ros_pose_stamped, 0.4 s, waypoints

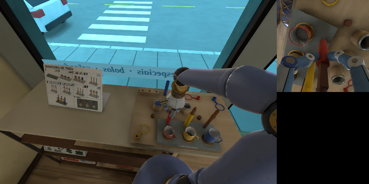R 406 27 162, 1 -2 -100, 99 -11 2, 19, tips 0 -17 146, 15 9 146, -16 9 146. Base. Camera 21 160 698, 69 9 -72, 12 -99 0
pose: {position: {x: 0.4062, y: 0.0274, z: 0.1624}, orientation: {x: 0.746, y: 0.666, z: 0.000, w: 0.010}}
gripper: {position: 0.0193}
thumb: {thumb_x: 0.0000, thumb_y: -0.0167, thumb_z: 0.1461}
index: {index_x: 0.0153, index_y: 0.0088, index_z: 0.1458}
middle: {middle_x: -0.0162, middle_y: 0.0091, middle_z: 0.1462}
base: {forward: 0.0000, left: 0.0000, turn_left: 0.000}

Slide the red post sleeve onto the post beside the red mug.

pose: {position: {x: 0.4060, y: 0.0279, z: 0.1482}, orientation: {x: 0.746, y: 0.666, z: 0.002, w: 0.013}}
gripper: {position: 0.0047}
thumb: {thumb_x: 0.0000, thumb_y: -0.0066, thumb_z: 0.1412}
index: {index_x: 0.0014, index_y: 0.0017, index_z: 0.1388}
middle: {middle_x: -0.0020, middle_y: 0.0012, middle_z: 0.1391}
base: {forward: 0.0004, left: 0.0006, turn_left: 0.001}
